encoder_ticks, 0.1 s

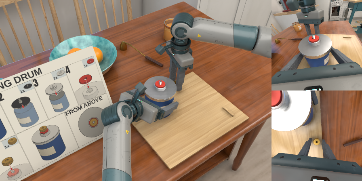R joints 63 61 -62 85 -103 93 -35, 616 -514 27, 0 0 -100, 82 -57 0, 45. L joints 51 -15 -50 61 -108 56 -46, 609 -383 63, -2 -88 -47, -100 3 0, 116. Torso joints 605. Camera 284 215 786, 41 -57 -71, -82 -58 -1
2769,2740,1341,3013,874,3106,1649,45,2624,1877,1480,2746,814,2690,1522,116,605

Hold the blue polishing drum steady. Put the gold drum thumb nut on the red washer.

2769,2740,1341,3013,874,3107,1649,45,2623,1878,1479,2750,809,2687,1529,116,605
